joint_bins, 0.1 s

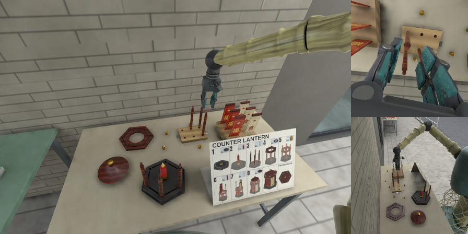R joints 128 31 39 93 -55 -64 40, 808 -215 279, -1 1 -100, 1 100 1, 36. Torso joints 682. Base. Head -3 40. Camera 135 -5 759, 76 -4 -65, -5 -100 0

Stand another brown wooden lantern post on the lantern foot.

125 128 128 128 126 130 129 82 128 128 128 128 128 128
